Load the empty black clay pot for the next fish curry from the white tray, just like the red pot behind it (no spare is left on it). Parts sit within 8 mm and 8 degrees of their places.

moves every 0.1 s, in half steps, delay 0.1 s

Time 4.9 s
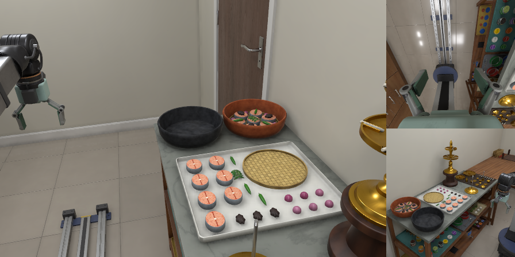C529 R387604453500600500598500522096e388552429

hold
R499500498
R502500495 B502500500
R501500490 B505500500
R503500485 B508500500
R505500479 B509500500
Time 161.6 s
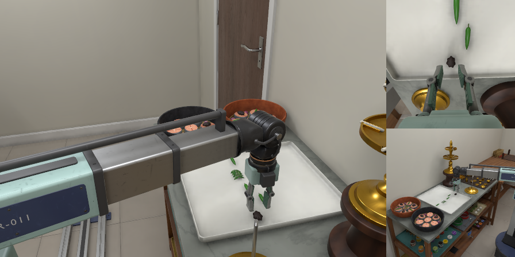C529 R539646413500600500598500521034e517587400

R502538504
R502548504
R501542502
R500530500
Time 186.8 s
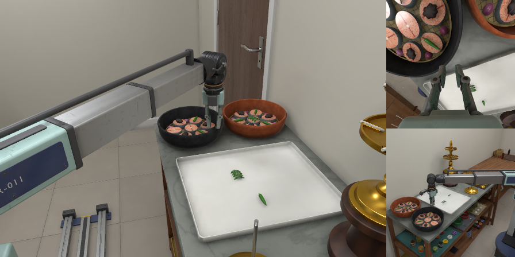C529 R515634503500600500599500487022e499577485

R558516367498480501500
R556520368498480501500
R554522369500480500500
R554524369500480500500
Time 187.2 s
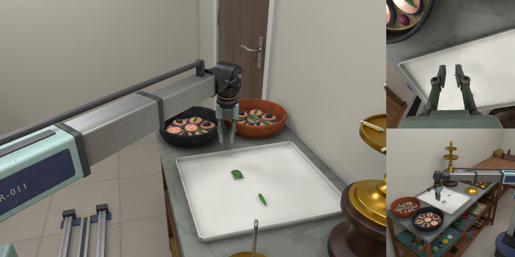C529 R524637481500600500600500499022e507579465

R556524368499480498500
R556524368499480498500
R556522368499480498500
R555522370500480500500
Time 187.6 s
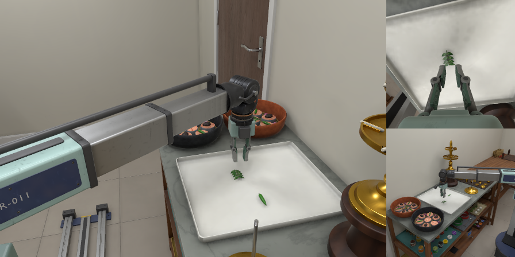C529 R533641459500600500599500510022e514583444

R553522374500484500500
R548522383500486500500
R539518404497490499500
R530512429
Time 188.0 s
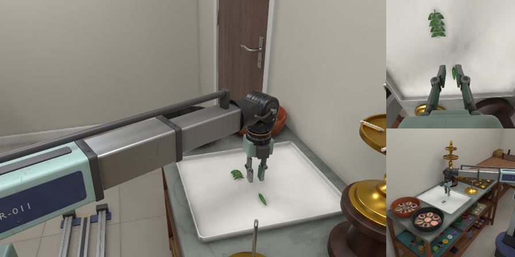C529 R542644439500600501598500520022e521586425

R517506459
R508502482500498500500
hold
hold
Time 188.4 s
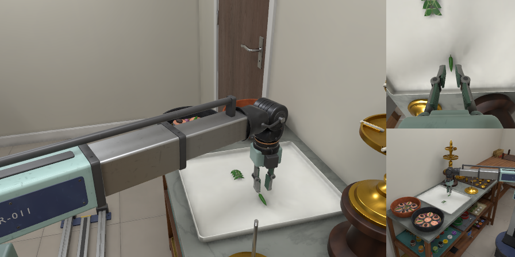C529 R545645432500600500598500522022e524587418

hold
R500522500
R502542499
R502552499
R502546499
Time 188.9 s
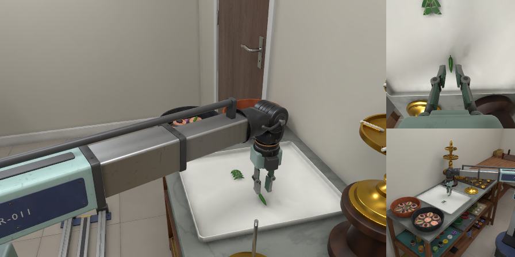C529 R545648431500600500598500522022e525590417

R500532500
R500520500
hold
hold
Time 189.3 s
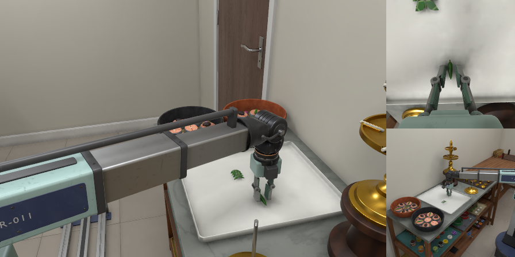C529 R545655431500600500598500522022e525595417

hold
R500502500500500500488
hold
hold
hold
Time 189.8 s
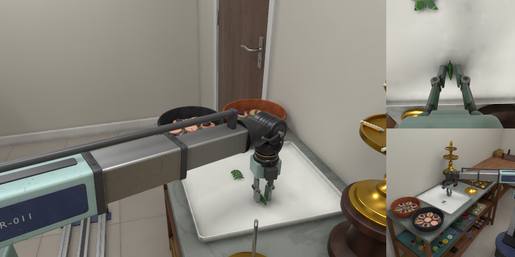C529 R545655431500600500598500522018e525596417

hold
R498500501500500500497
hold
hold
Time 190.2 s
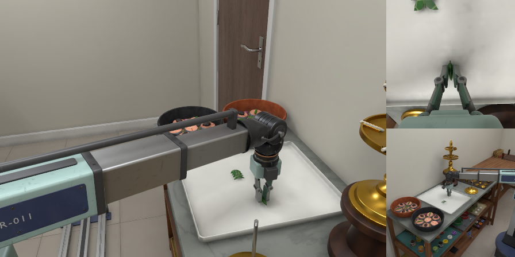C529 R545655431500600500598500522010e525596417

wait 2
R500478500
R499456503
R489436517500502500500
R473430538500506500500
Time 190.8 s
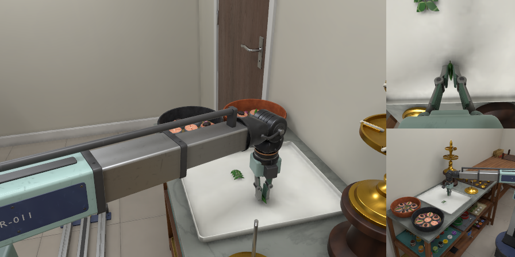C529 R545652432500600500598500522010e525593417

R451440570500516500500
R433454595500526500500
R422468612500540500500
R416478618500550500500
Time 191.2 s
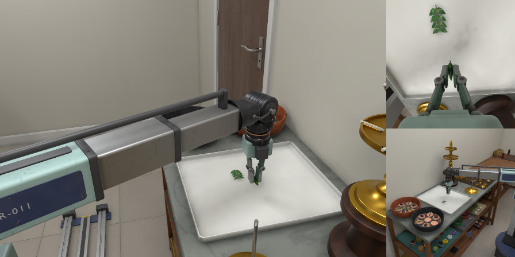C529 R537641443500600500599500512010e516583430

R414480619500558500500
R414480619500562500500
R415480621500564500500
R415482621501566502500
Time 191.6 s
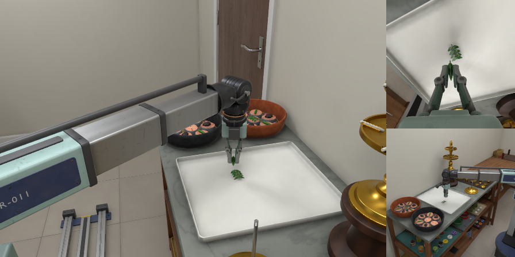C529 R525638460501600500599499484010e507581443

R415482621503566501500
R415484621503566501500
R415486621500564500500
R415490621500564500500
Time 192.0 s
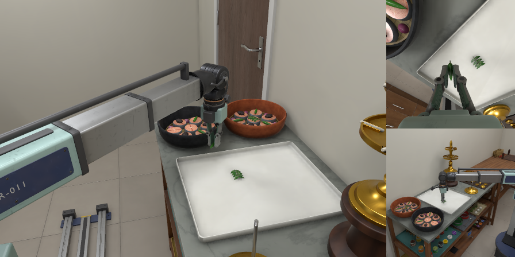C529 R511635480500600500586500449010e495578461

R415496621500564500500
R412500620503566501500
R413504622503566501500
R415506621501564502500
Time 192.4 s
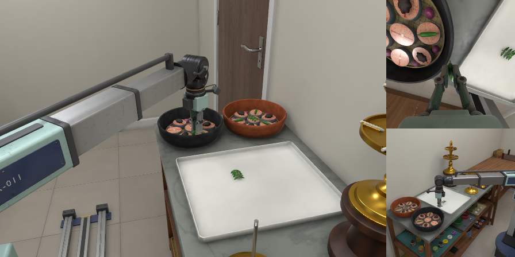C529 R495634503500600500558499419010e480578484

R418506617500556500500
R423506610500548500500
R436504589500536500500
R453504564500524500500
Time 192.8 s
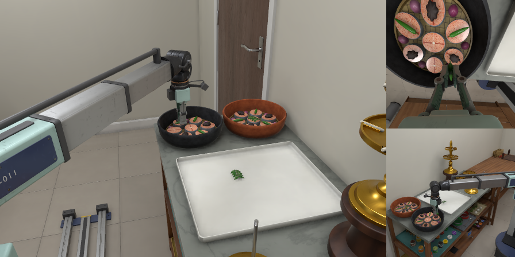C529 R483635520500600499533499406010e472578498

R473502538
R488502516503506501500
R496500505
hold
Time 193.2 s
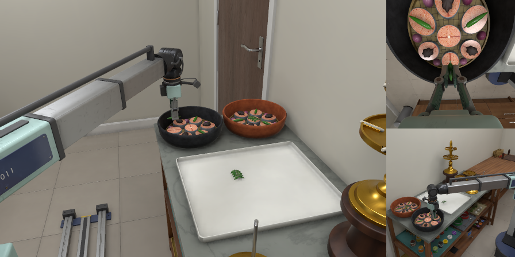C529 R476636528500600499523499403010e466579506

hold
R500520500
R498538501
R497554499
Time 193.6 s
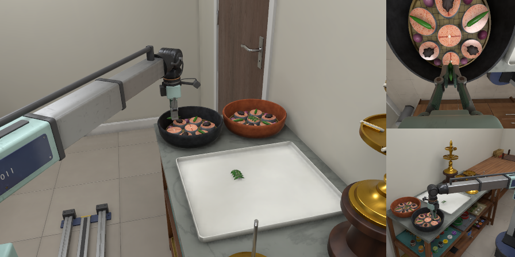C529 R476636528500600500522500402010e466579505

R497554499
R500544500
R500534500
R500524500
